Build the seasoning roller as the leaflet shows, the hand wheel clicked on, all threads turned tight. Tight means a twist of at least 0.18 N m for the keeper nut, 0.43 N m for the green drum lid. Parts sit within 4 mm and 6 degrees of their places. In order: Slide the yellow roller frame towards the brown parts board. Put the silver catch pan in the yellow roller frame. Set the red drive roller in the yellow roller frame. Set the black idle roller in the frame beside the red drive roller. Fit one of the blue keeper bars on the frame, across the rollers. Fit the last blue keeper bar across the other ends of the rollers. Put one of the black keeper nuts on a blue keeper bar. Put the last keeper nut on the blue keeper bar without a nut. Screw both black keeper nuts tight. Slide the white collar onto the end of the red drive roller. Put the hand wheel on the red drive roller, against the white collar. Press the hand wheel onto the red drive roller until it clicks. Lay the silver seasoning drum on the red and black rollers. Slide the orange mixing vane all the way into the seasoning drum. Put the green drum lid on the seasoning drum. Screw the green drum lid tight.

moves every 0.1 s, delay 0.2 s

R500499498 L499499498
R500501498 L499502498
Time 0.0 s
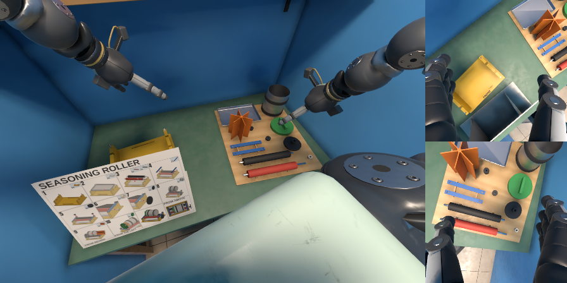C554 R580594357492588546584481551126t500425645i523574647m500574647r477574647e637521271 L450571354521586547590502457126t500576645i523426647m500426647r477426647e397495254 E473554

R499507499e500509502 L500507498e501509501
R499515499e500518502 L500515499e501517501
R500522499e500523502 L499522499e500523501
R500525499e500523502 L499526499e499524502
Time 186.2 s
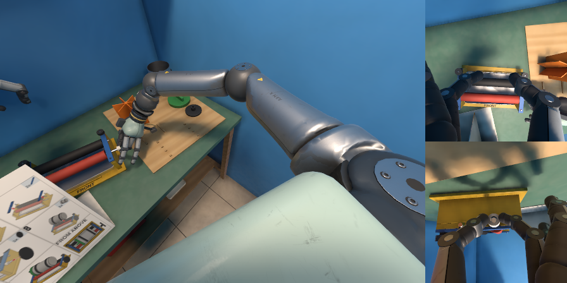C554 R411629340441570459557501418014t500480645i523578645m500511646r477577646e525560345 L361573338473588538582500558039t500529645i523399631m500473646r477397629e381504235 E473554

Rt500511496m500483492
Rt500506498m500490496 Li500498498
Rt500502500m500497499r500500501 Li500497497
Rt500499500m500501500
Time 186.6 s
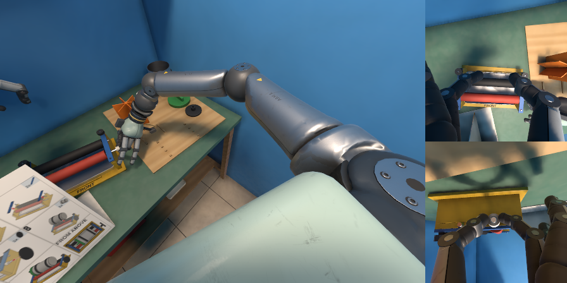C554 R411629339441570459557501418013t500480645i523578645m500511646r477577645e525560345 L361573338473588538582500558039t500529645i523399631m500473646r477397629e381504235 E473554

Rr500499501
Rt500499500m500501500
Rt500499500
Rt500497500m500503500
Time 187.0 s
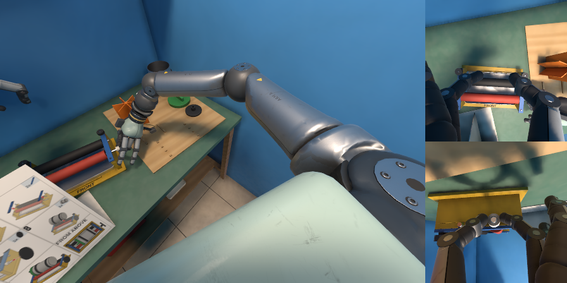C554 R411629339441570459557501418017t500478645i523578645m500513647r477577646e525560345 L361573338473588538582500558039t500529645i523400631m500473646r477397629e381504235 E473554

Rt500493500i500508496m500509500r500509495
Rt500493500i500514492m500511500r500517490
Rt500496500i500514492m500508500r500517490
Rt500499500i500513491r500515490
Rt500502500i500511493r500511492
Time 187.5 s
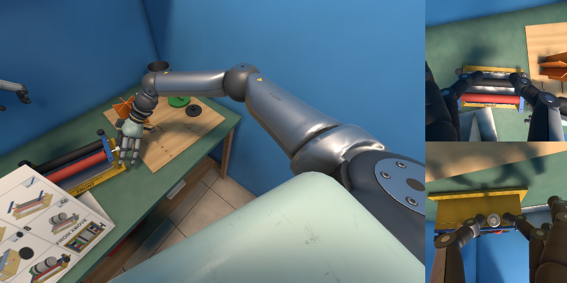C554 R411629339441570459557501418029t500473645i523584642m500520647r477584642e525560345 L361573338473588538582500558039t500529645i523400631m500473646r477397629e381504235 E473554

R503497500i500509494m500501500r500508494 L504499500
R510489505i500506495r500505496 L513497506501504500500
R519478512i500503497 L526495514503508499500
R529466518501500500500i500502498 L540499523505511499500
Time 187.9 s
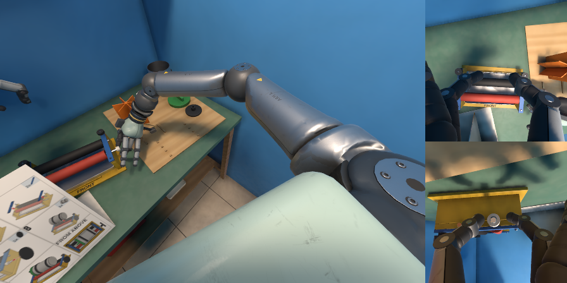C554 R411629339441570459557501418033t500473645i523598633m500523647r477599632e525560345 L361573338473588538582500558039t500529645i523400631m500473646r477397629e381504236 E473554

R535458520503499500500i500502498 L549505528506513500500
R537452519509496501500 L553510530506513500500
R538451516514493501500 L553512530506513499500
R537451513516492500500 L552513530506512500500
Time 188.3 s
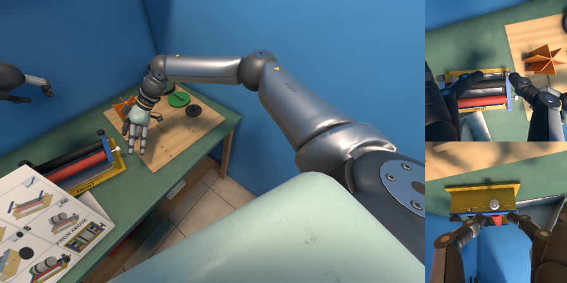C554 R422616347441571461558503418033t500474645i523599632m500524647r477602630e536552349 L376573348480586547590497544039t500529645i523400631m500473646r477397629e382505239 E473554

R537450512516492499500i500503498 L552514530506512500500e512506528
R538450511517492499500 L553515530506512500500
R539451511517491498500i500504496e525458491 L552516530506511500500
R539452511516491497500i500503497e523459488 L551517530506510501500
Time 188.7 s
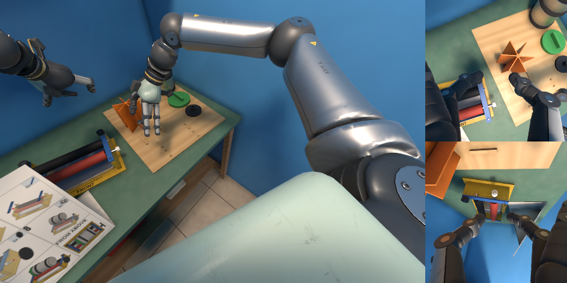C554 R438595354444578472566521428033t500474645i523598633m500524647r477602630e551536350 L399579362490582557596493526039t500529645i523400631m500473646r477397629e385507249 E473554

R539453511517490497500 L551518530507511501500
R541456510517490496500 L550519529507511501500
R542456510517489495500 L549519528507510501500
R544458510518488494500 L549521528507510501500
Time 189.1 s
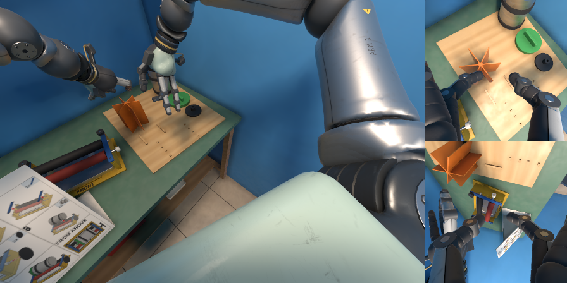C554 R455574359449585486575536445033t500474645i523602630m500524647r477602630e563519345 L422587376499576565599493509039t500529645i523400631m500473646r477397629e392512262 E473554

R547461511519487493500e522465475 L549523528507510501500
R549466511520486492500e523461468 L547524528507509501500
R550469511521486491500e523465466 L547525527508509501500
R554474512522484488500e523469465 L547528527509510502500
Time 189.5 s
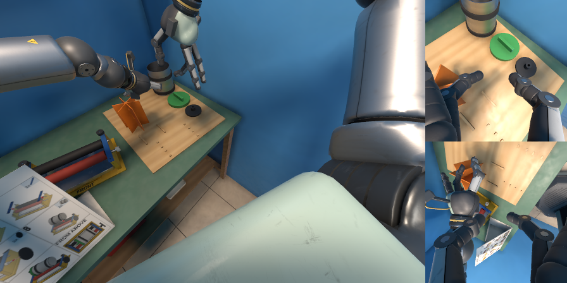C554 R472558364456590500585541466033t500474645i523602629m500524647r477602630e574504336 L441595388507571571600494495039t500529645i523400631m500473646r477397629e401521275 E473554

R556482512523483485500e523479470 L544530526509510502500
R554490512523482483500e523489477 L541535524509510502500
R550498510522482482500e521496482 L535538521509509502500
R537504507518484483500e516500489 L524537515507507501500
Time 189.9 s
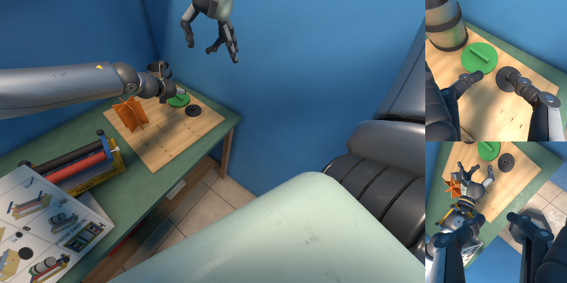C554 R495546370467592521594533500033t500474645i523602629m500524647r477602630e586492321 L462607400516563576598498481039t500529645i523400631m500473646r477397629e413533287 E473554

R523507504513488486500e508504498 L512531508505504501500
R509504501507494492500 L503517502
hold
R499499497
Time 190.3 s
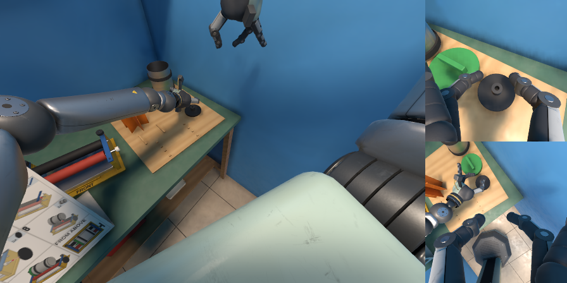C554 R515546376483589543595503532033t500474645i523602629m500524647r477602630e594492316 L476624409524554580595503469039t500529645i523400631m500473646r477397629e423548293 E473554

hold
hold
hold
hold
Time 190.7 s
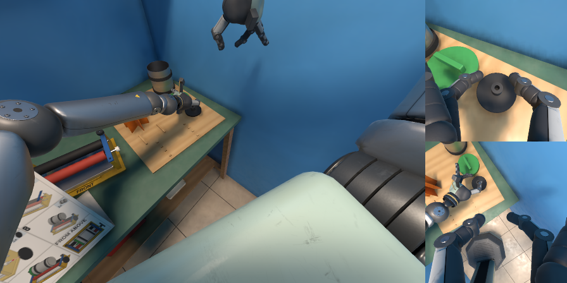C554 R516547376484588545594500533033t500474645i523602629m500524647r477602630e595492316 L477625409524554581595504469039t500529645i523400631m500473646r477397629e424549293 E473554

R498499498 L498499498
hold
hold
hold
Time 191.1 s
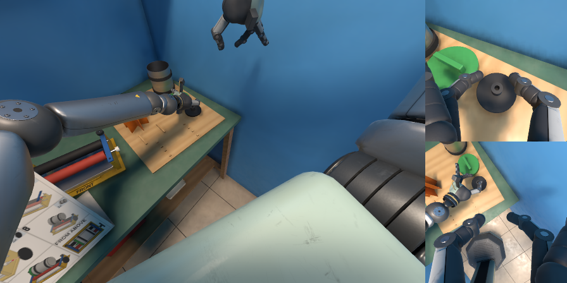C554 R516547376484588544594500533033t500474645i523602629m500524647r477602630e594492316 L476625409524554581595504469039t500529645i523400631m500473646r477397629e423549293 E473554

L500509497500501500500
L501519496
L501524496
L501521497
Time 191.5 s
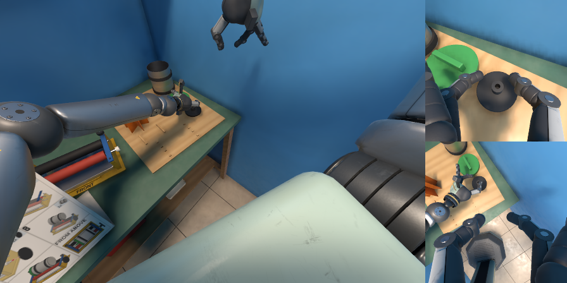C554 R516547376484588544594500533033t500474645i523602629m500524647r477602630e594492316 L476627409525554580595504468039t500529645i523400631m500473646r477397629e423550293 E473554

L500520498
L500516499500500500500
L499509498
hold
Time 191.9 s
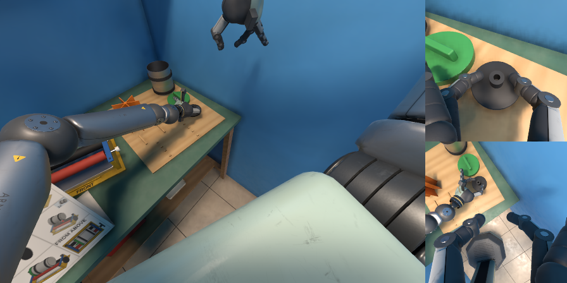C554 R516547376484588544594500533033t500474645i523602629m500524647r477602630e594492316 L477638408525554580595504468039t500529645i523400631m500473646r477397629e425557293 E473554

L499501498
hold
Lt500498500i500498498m500501500
Lt500495500m500504500
hold
Lt500495500i500497497m500504500
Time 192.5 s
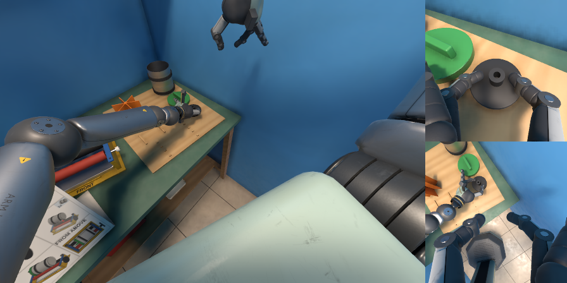C554 R516547376484588545594500533033t500474645i523602629m500524647r477602630e594492316 L477639408525554580595503468038t500529645i523400631m500473646r477397629e426559293 E473554

Lt500495500m500504500
Lt500494500m500504501
Lm500504501
Lt500494500m500505500
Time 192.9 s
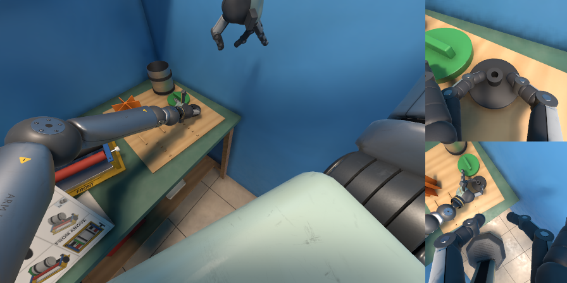C554 R516547376484588545594500533033t500474645i523602629m500524647r477602630e594492316 L477639408526554580595503468030t500525645i523401632m500478646r477397629e426559293 E473554

Lt500494499m500500499
Lt500493499
Lt500493499
hold
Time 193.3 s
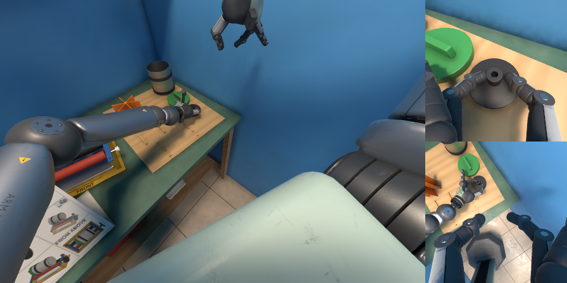C554 R516547376484588545594500533033t500474645i523602629m500524647r477602630e594492316 L477639408526554580595503468025t500521646i523401632m500479647r477397629e426559293 E473554

Lt500494500
Lt500494500
hold
Lt500494499m500500501
Lt500491496i500497497m500512496
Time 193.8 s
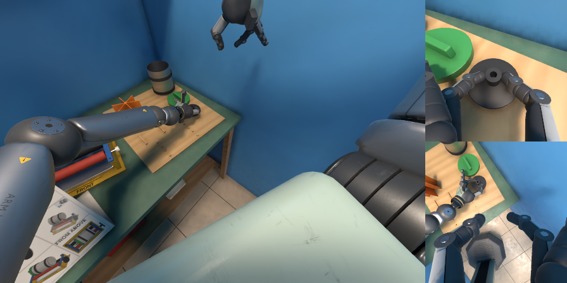C554 R516547376484588545594500533033t500474645i523602629m500524647r477602630e594492316 L477639408526554580595503468020t500515646i523401632m500477647r477397629e426559293 E473554

Lt500477488i500499499m500535483r500503503
Lt500465477i500502502m500552464r500506505
Lt500463473i500505504m500554458r500508506
Li500506504m500554458r500506505
Li500506504r500506505
